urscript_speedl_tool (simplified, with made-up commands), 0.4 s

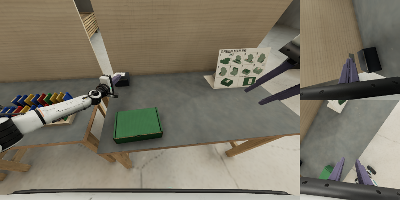R 330 217 216, 0 96 29, 50 25 -83, 39. L -221 421 595, 24 18 95, -5 98 -17, 0. Base. Head 0 48. Camera 1355, 0 75 66, 100 0 0

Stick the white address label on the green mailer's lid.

right: speedl(in_tool([0.000, 0.000, 0.000, 0.00, 0.00, 0.00]), a=5)
right: rq_move(176)
left: speedl(in_tool([0.174, -0.003, -0.143, -0.17, 0.12, -0.04]), a=5)
left: rq_move(255)
set_base([0.000, 0.000, 0.000])
set_head([0.00, 0.00])
